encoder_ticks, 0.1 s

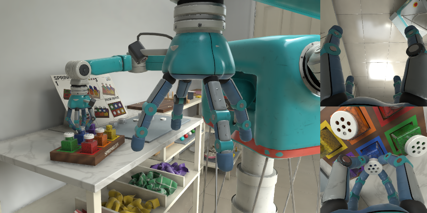R joints 80 52 -75 75 92 -84 53, 560 -285 88, 0 0 -100, 97 -25 0, 27, tips 0 -20 122, 20 0 122, 0 21 122, -21 0 122. L joints 59 79 -29 113 -80 112 -41, 393 372 241, 0 0 -100, 0 -100 0, 126, tips 0 73 123, 73 0 123, 0 -73 123, -73 0 123. Torso joints 404. Base. Camera 515 646 335, -27 -95 -18, -96 27 1
2955,2643,1192,2898,3089,1096,2649,27,0,-20,122,20,0,122,0,21,122,-21,0,122,2716,2945,1718,3334,1141,3317,1582,126,0,73,123,73,0,123,0,-73,123,-73,0,123,404,0,0,2048

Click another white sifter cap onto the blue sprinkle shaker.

2948,2637,1189,2892,3087,1101,2646,12,0,-14,119,10,-2,118,0,9,118,-10,-2,117,2718,2943,1716,3332,1140,3318,1582,126,0,73,123,73,0,123,0,-73,123,-73,0,123,403,0,0,2048
